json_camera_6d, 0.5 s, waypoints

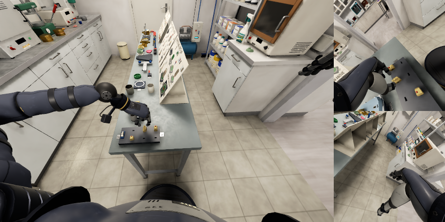R 411 -74 297, 0 64 77, 10 -76 64, 96, tips 15 -12 123, 21 106 124, 4 106 125, -13 107 122, -28 104 102. L -115 66 547, 0 65 76, -100 4 -3, 12, tips 15 -27 124, 15 -66 126, 6 -42 73, -10 -40 66, -22 -39 59. Base. Head 6 50. Camera 528, 0 -64 -77
{"right": {"position": [0.411, -0.074, 0.297], "rotation": [-0.995, -0.080, 0.067, 0.105, -0.761, 0.640], "gripper": 0.096, "thumb": [0.015, -0.012, 0.123], "index": [0.021, 0.106, 0.124], "middle": [0.004, 0.106, 0.125], "ring": [-0.013, 0.107, 0.122], "little": [-0.028, 0.104, 0.102]}, "left": {"position": [-0.115, 0.066, 0.547], "rotation": [0.052, 0.763, -0.644, -0.999, 0.040, -0.034], "gripper": 0.012, "thumb": [0.015, -0.027, 0.124], "index": [0.015, -0.066, 0.126], "middle": [0.006, -0.042, 0.073], "ring": [-0.010, -0.040, 0.066], "little": [-0.022, -0.039, 0.059]}, "base": [0.000, 0.000, 0.000], "head": [0.105, 0.872]}

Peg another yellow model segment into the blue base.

{"right": {"position": [0.411, -0.074, 0.297], "rotation": [-0.995, -0.080, 0.067, 0.104, -0.762, 0.640], "gripper": 0.096, "thumb": [0.015, -0.012, 0.123], "index": [0.021, 0.106, 0.124], "middle": [0.004, 0.106, 0.125], "ring": [-0.013, 0.107, 0.122], "little": [-0.028, 0.104, 0.102]}, "left": {"position": [-0.114, 0.072, 0.551], "rotation": [0.063, 0.765, -0.641, -0.998, 0.047, -0.043], "gripper": 0.012, "thumb": [0.015, -0.026, 0.124], "index": [0.015, -0.067, 0.126], "middle": [0.006, -0.043, 0.074], "ring": [-0.010, -0.041, 0.065], "little": [-0.021, -0.040, 0.059]}, "base": [0.000, 0.000, 0.000], "head": [0.102, 0.869]}
